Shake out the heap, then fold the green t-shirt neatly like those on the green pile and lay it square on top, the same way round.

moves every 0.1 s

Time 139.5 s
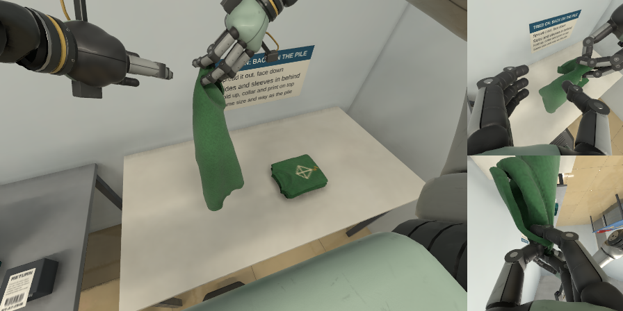C550 R485545344429566476532500405000t500502642i523487639m500514651r477486639e598521319 L458543336528558576595495469056t500538645i523465647m500464646r477464647e375496238 E482550

R498494497 L478494475492495490500
R498495497 L478494476490494488500
R499495498 L482495481490494488500
R500496499 L489497488490494488500
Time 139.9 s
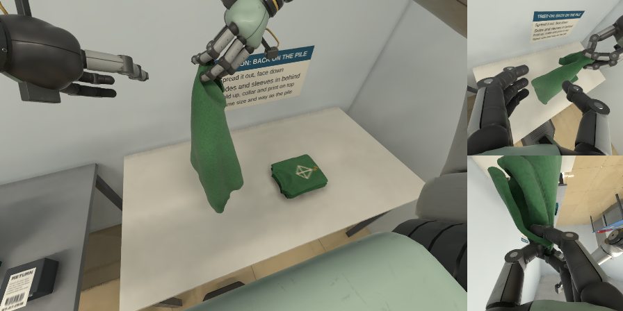C550 R485544344429566476532500405000t500502642i523487639m500514651r477486639e598520319 L451541328532563571595478478056t500538645i523465647m500464646r477464647e368502229 E482550

R501497499 L494499494490494488500e496506494
R502497500 L497500497490494488500
R502496499 L498500497491494489500
R501496498 L497500497491494488500
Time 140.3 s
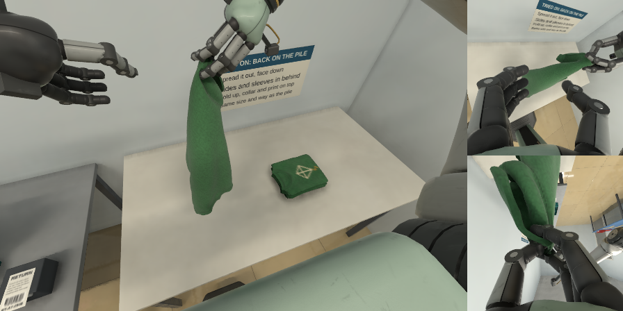C550 R485542344429566476532500405000t500502642i523487639m500514651r477486639e597519319 L448540325537567564590457493056t500538645i523465647m500464646r477464647e366505226 E482550

R500497498 L496501497491494488500
R499497498 L495501496490495488500
R500497498 L496502497490495488500
R500497499 L497503497490494488500
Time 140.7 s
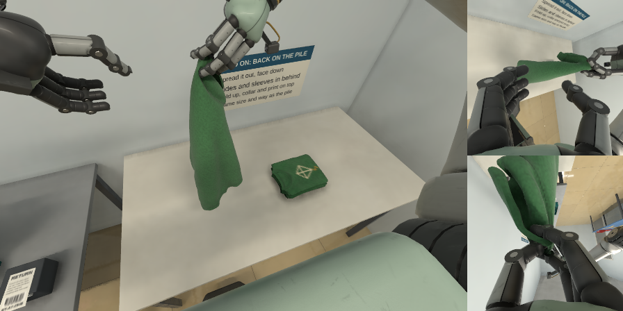C550 R485541344429566476532500405000t500502642i523487639m500514651r477486639e597519319 L446541324544569558580441508056t500538645i523465647m500464646r477464647e364508226 E482550

R501497499 L498504497491494488500
L498504497491494489500
R501497498 L497504497491494489500
L497505498491494488500
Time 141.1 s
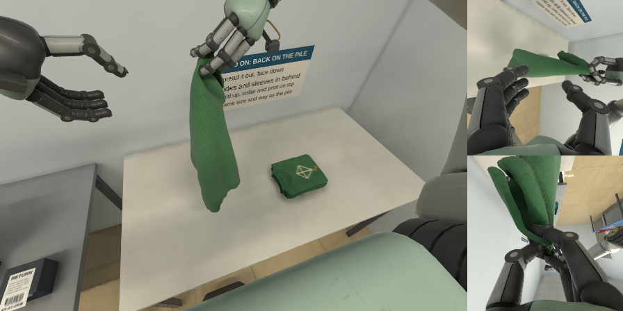C550 R485540344429566476532500405000t500502642i523487639m500514651r477486639e597518319 L445543323551568552568431524056t500538645i523465647m500464646r477464647e362513226 E482550

R500497498 L497506498490494488500
R500497499 L497506497490494488500e496508498
R500497499 L498507497491494488500
R501497498 L498508497491494488500
